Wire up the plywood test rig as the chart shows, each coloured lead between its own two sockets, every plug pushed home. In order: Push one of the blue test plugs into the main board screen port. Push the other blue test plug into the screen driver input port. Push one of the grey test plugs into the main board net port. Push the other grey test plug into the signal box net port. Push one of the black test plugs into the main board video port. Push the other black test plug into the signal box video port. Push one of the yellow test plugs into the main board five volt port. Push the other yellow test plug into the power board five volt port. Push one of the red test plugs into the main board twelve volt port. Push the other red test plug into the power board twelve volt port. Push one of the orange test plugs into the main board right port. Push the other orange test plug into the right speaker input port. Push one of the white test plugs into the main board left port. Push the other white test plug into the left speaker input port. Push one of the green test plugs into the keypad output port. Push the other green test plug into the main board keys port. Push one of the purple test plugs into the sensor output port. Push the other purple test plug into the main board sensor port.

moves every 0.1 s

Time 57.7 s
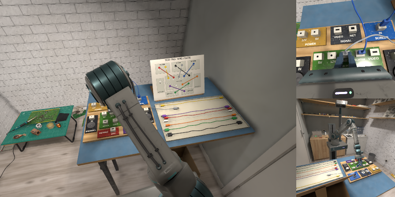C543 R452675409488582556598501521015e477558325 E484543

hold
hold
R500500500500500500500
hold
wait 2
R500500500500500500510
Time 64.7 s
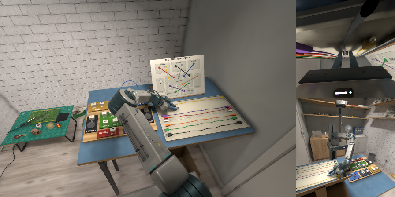C543 R550686424582557508490500599022e477603352 E484543

R500500500
hold
hold
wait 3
R500500500500500500478
hold
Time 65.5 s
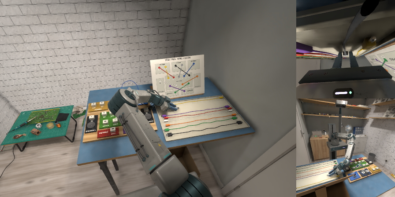C543 R550686424582557508490500599022e477603351 E484543

hold
hold
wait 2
R500490500502501502500
R498478500503503504500
R491468499506506508500
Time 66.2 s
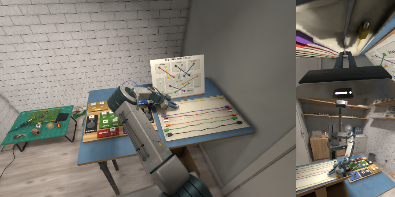C543 R549681424580560508492497600015e477598351 E484543

R483466499508509511500
R477470500509511512500
R475475500509511513500
R474479500509511513500
R473479500509511513500
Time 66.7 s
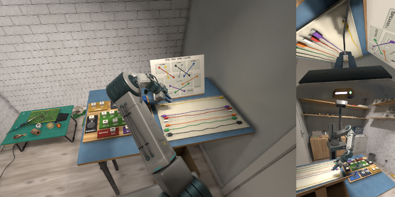C543 R537666423565575505514481597015e481580346 E484543

R473480501509511513500
R472481501510510513500
R472482501510510513500e502481489
R471484501509511513500
R470486502509511513500
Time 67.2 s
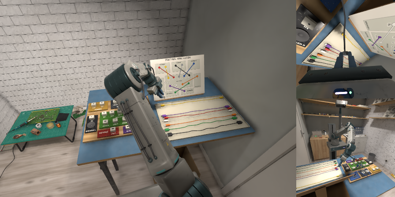C543 R522657424547588508538471588015e483569341 E484543

R469488502509511513500
R468490501509510513500
R467492501509510513500
R466494502510511512500
R466495503510511512500
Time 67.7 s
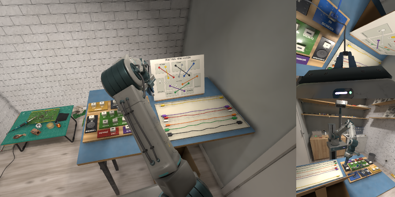C543 R505652425529594516561469573015e483562335 E484543

R465498502509510513500
R465499502510510513500
R465500503510510513500e493494490
R465501503510510513500e492496490
R465501503509511513500
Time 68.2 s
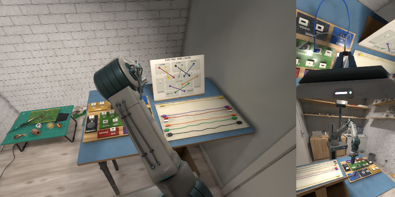C543 R486652426511595529580474554015e481559330 E484543

R465500503509511513500
R465500503510510513500
R464501503510510513500
R465502503510510513500
R465505504510510513500
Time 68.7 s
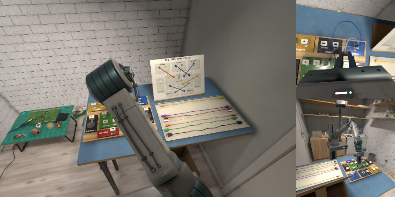C543 R467653427496590544593488534015e478558325 E484543

R467512506509510512500
R472521508509510511500
R480530512507507509500
R490533514505505506500
R496527514
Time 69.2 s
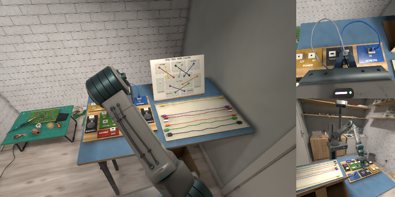C543 R456666432489583555598499520015e474564329 E484543

R498518510
R499509506
R500504503500500501500
R500502501
hold
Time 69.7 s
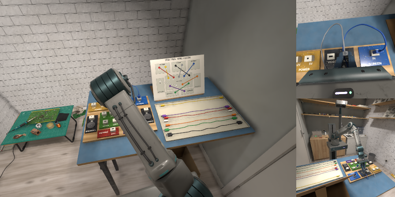C543 R456670435489582556598500520015e474568333 E484543

R500500500
hold
hold
hold
hold
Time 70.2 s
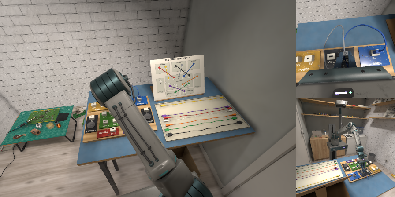C543 R456670435489582556598500520015e475569333 E484543

hold
hold
hold
hold
hold
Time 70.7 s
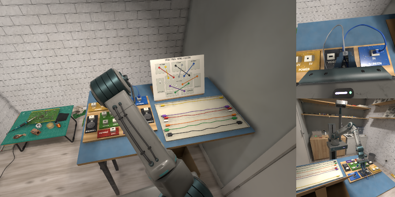C543 R456670435489582556598500520015e474569333 E484543

hold
R500501500
R501503500500499500500
R501505500
R500505500500499500500
R500505500
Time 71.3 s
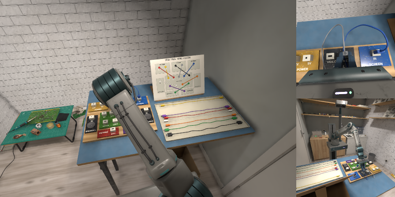C543 R456672435488582555598500521015e475569334 E484543

R500505500
R501506500
R500507500
R500508500
R500508500
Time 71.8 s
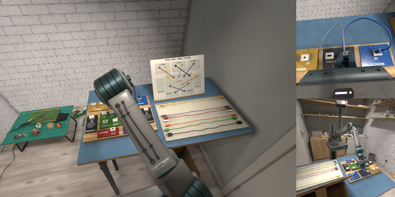C543 R456674435488582556598500521015e476570336 E484543

R500509500
R500511500
R500512501
R500513501
hold
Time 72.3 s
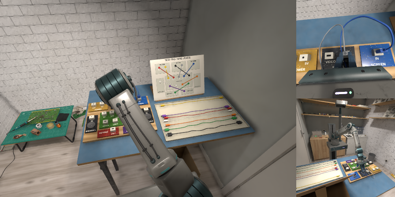C543 R456675436488582556598500521015e476571337 E484543

R500507500
R500505500
R501503500
R501502500
hold
hold
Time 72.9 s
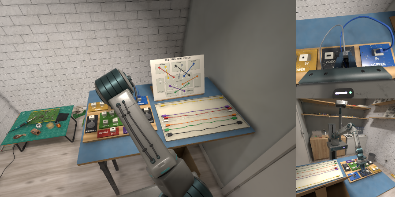C543 R456675435488582556598500521015e476570336 E484543

R500501500499500500515
hold
hold
hold
R501497499
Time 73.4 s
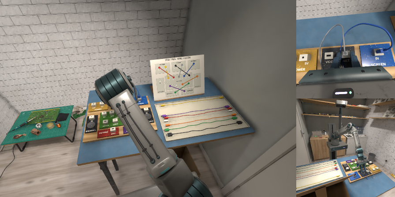C543 R456675435488582555598501521030e476571336 E484543

R501488496
R503475492499501501496
R506462486497503502500e499476478
R513460482494506504500e501473475
R519470478490508506500
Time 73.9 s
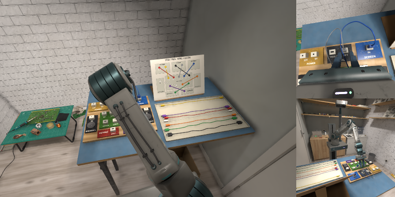C543 R460660429487585551599506515026e477561329 E484543

R526483478488510508500
R529492479487511509500
R528495480486512509500
R527496479486512508500
R526496480486511508500
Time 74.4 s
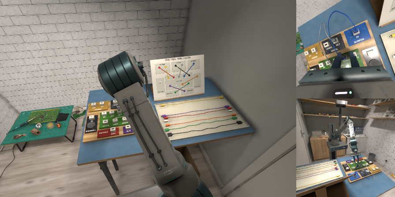C543 R474656417482593533597522492026e486552326 E484543

R526496480487511509500
R526497480487511509500
R526498479486511509500
R526498480486511509500
R526499480487511509500e514497504
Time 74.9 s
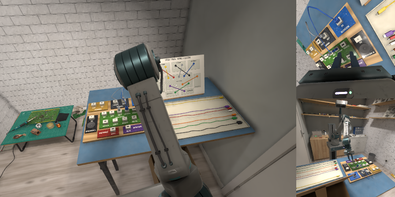C543 R488654407471595514589532466026e496548327 E484543

R527500480487511508500e513498505
R527502479487511508500
R527503480487511509500
R527504480486511509500
R526504480486511508500
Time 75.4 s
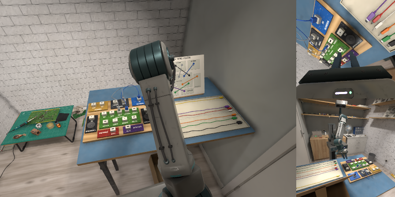C543 R502655397458591499574533442026e504547331 E484543

R526506481487511508500
R527507481487511509500
R527509481487511509500
R526509481487511509500
R526511481486511509500
